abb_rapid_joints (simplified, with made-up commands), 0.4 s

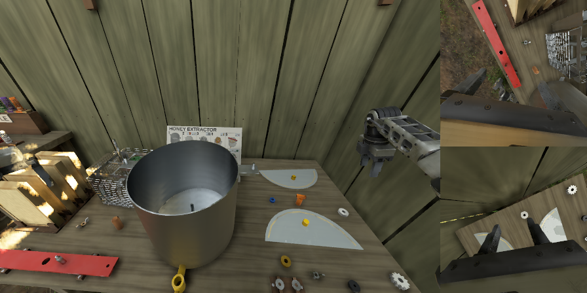R joints 42 74 -24 51 -127 97 -88, 330 -716 237, -15 -21 -97, -82 58 -1, 56. L joints 109 42 -124 57 -67 81 -142, 558 386 289, 0 0 -100, 50 -87 0, 110. Torso joints 394. Base. Head -20 32. Camera 124 -31 608, 79 -29 -53, -35 -94 0
T_ROB_R: MoveAbsJ [42.5,73.6,-24.3,50.6,-126.8,97.2,-88.2], v10, fine, tool0;
T_ROB_R: g_MoveTo 56.0;
T_ROB_L: MoveAbsJ [109.2,42.3,-123.5,56.6,-66.7,81.5,-141.7], v10, fine, tool0;
T_ROB_L: g_MoveTo 110.0;
Set_torso [393.6];
Set_base [0.0,0.0,0.0];
Set_head [-20.4,32.3];

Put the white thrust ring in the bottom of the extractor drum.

T_ROB_R: MoveAbsJ [39.7,74.1,-23.8,51.7,-125.2,96.0,-87.1], v30, fine, tool0;
T_ROB_L: MoveAbsJ [109.3,42.3,-123.5,56.6,-66.7,81.6,-141.7], v10, fine, tool0;
Set_base [-0.2,0.0,0.0];
